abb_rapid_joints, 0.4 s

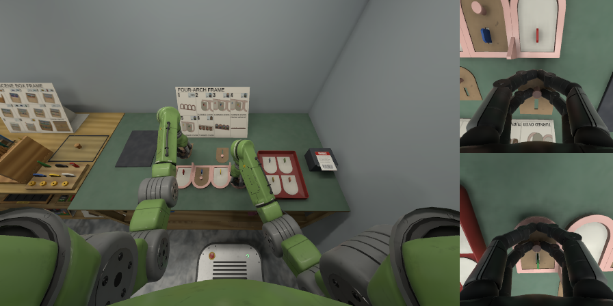R joints -22 -10 47 71 125 143 57, 445 -50 29, -4 -1 -100, 1 100 -1, 0, tips 18 -6 146, 18 7 146, -18 13 146, -18 -12 147. L joints 6 12 50 42 50 -134 -47, 580 249 78, -3 0 -100, 2 100 0, 0, tips 18 7 146, 18 -5 146, -18 -10 146, -18 14 146. Torso joints 724. Base. Head 0 54. Camera 107 1 751, 58 0 -81, 0 -100 0
T_ROB_R: MoveAbsJ [-21.7,-10.0,46.7,71.3,124.7,142.6,56.7], vmax, fine, tool0;
T_ROB_R: g_MoveTo 0.0;
T_ROB_R: Set_thumb [18.1,-5.8,146.3];
T_ROB_R: Set_index [18.4,7.1,145.9];
T_ROB_R: Set_middle [-18.4,12.5,146.4];
T_ROB_R: Set_ring [-18.4,-12.1,146.5];
T_ROB_L: MoveAbsJ [5.8,12.5,50.2,41.5,49.7,-133.9,-47.2], vmax, fine, tool0;
T_ROB_L: g_MoveTo 0.0;
T_ROB_L: Set_thumb [18.2,6.6,145.9];
T_ROB_L: Set_index [18.4,-4.7,146.0];
T_ROB_L: Set_middle [-18.4,-10.4,146.0];
T_ROB_L: Set_ring [-18.4,13.7,145.8];
Set_torso [724.3];
Set_base [0.0,0.0,0.0];
Set_head [0.0,54.3];

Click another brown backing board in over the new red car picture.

T_ROB_R: MoveAbsJ [-21.1,-7.3,46.9,66.4,123.5,145.3,54.4], vmax, fine, tool0;
T_ROB_R: Set_thumb [18.1,-3.2,144.8];
T_ROB_R: Set_index [18.4,3.6,144.9];
T_ROB_R: Set_middle [-18.4,6.6,144.2];
T_ROB_R: Set_ring [-18.4,-6.4,144.4];
T_ROB_L: MoveAbsJ [9.7,-18.5,77.0,50.9,63.6,-148.4,-38.3], vmax, fine, tool0;
T_ROB_L: Set_thumb [18.2,-2.7,141.5];
T_ROB_L: Set_index [18.4,10.7,138.4];
T_ROB_L: Set_middle [-18.4,4.6,139.4];
T_ROB_L: Set_ring [-18.4,-1.3,139.5];
Set_base [0.0,0.1,0.0];
